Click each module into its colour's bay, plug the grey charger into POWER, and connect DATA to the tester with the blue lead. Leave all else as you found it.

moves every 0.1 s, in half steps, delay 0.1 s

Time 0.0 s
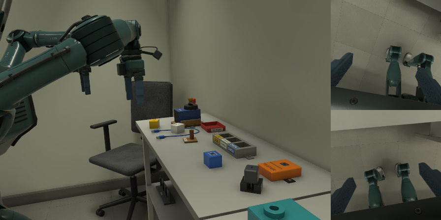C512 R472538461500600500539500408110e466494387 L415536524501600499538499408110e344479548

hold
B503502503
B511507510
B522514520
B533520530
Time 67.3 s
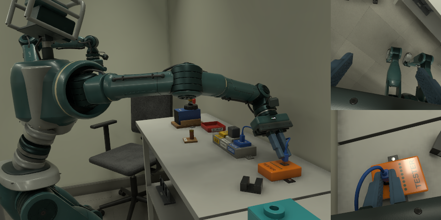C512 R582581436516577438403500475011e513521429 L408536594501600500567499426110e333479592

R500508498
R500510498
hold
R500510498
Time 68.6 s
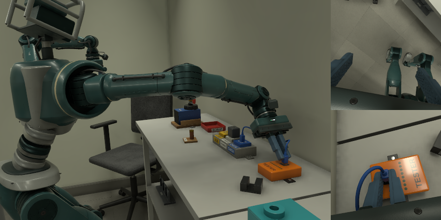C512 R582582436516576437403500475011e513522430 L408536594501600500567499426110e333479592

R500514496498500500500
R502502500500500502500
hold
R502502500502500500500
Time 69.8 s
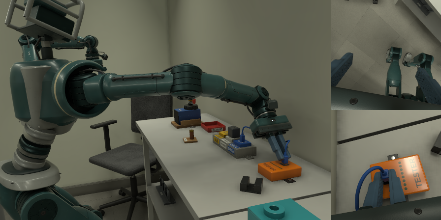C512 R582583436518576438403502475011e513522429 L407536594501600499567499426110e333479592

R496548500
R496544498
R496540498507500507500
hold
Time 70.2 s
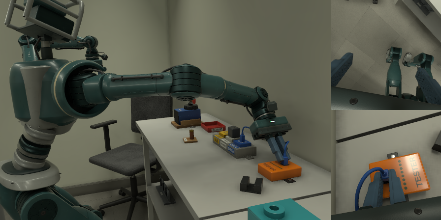C512 R582584436518577439403503475011e513523429 L407536594501600499567499426110e333479592

R496538498
R498530498505500507500
R498520498504500504500
R500510498502500504500
R500500498500500502500
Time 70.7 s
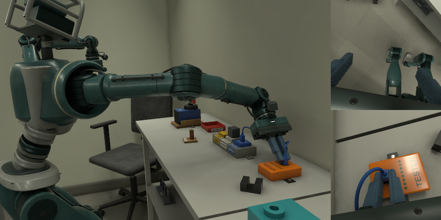C512 R582584436517577438403502475011e513523429 L408536594501600499567499426110e333479592

R500498498
hold
hold
R500498498500500500516
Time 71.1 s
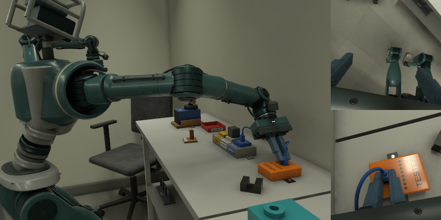C512 R582584436516577439403501475011e513522429 L408536594501600500567499426110e333479592

hold
hold
hold
R500498504
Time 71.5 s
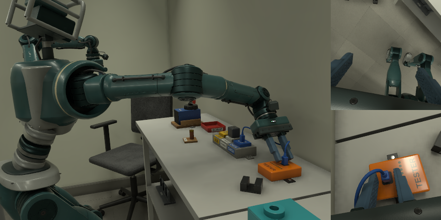C512 R582583436516577439403501475027e512522429 L408536594501600500567499426110e333479592

R496478518
R488454533500500500505
R468436533504500500500
R450428521510500503508
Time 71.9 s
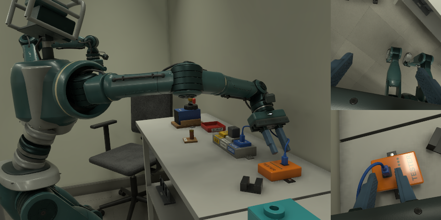C512 R579575441516578440403501475032e512519428 L408536594501600499567499426110e333479592

R431426505514500503500
R422432494516502504504
R431446491514502505500
R449462493512502505500
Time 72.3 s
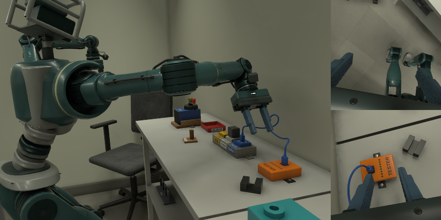C512 R564560441515584448403501475043e505517414 L408536593501600500567499426110e333479592

R472480495
hold
hold
hold
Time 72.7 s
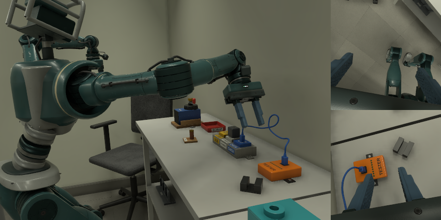C512 R560557440513586450403501476043e504518411 L408536594501600500567499426110e333479592

hold
hold
hold
hold
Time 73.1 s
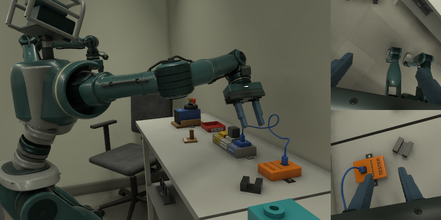C512 R560557440513586450403501476043e504518411 L408536594501600500567499426110e333479592

hold
hold
hold
hold
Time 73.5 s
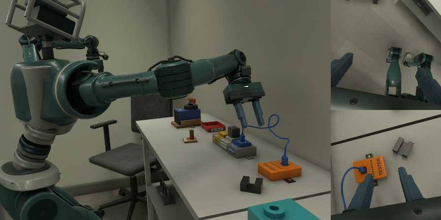C512 R560557440513586450403500476043e504518411 L408536594501600500567499426110e333479592

done
